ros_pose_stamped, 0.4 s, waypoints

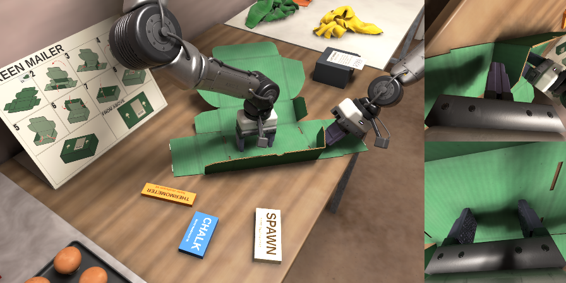R 237 -78 815, 0 0 -100, -5 -100 0, 71. L 308 102 851, -6 -67 -74, -7 -74 67, 0. Base. Camera 883 -359 1476, -71 18 -69, 26 97 -1
right_pose: {position: {x: 0.2369, y: -0.0775, z: 0.8149}, orientation: {x: -1.000, y: 0.024, z: 0.000, w: 0.000}}
right_gripper: {position: 0.0706}
left_pose: {position: {x: 0.3080, y: 0.1015, z: 0.8511}, orientation: {x: 0.933, y: -0.044, z: -0.015, w: 0.358}}
left_gripper: {position: 0.0000}
base: {forward: 0.0000, left: 0.0000, turn_left: 0.000}

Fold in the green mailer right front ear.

right_pose: {position: {x: 0.2368, y: -0.0785, z: 0.8090}, orientation: {x: -1.000, y: 0.025, z: 0.000, w: 0.001}}
right_gripper: {position: 0.0704}
left_pose: {position: {x: 0.2999, y: 0.0479, z: 0.8510}, orientation: {x: 0.933, y: -0.044, z: -0.016, w: 0.358}}
left_gripper: {position: 0.0005}
base: {forward: -0.0001, left: 0.0001, turn_left: 0.000}
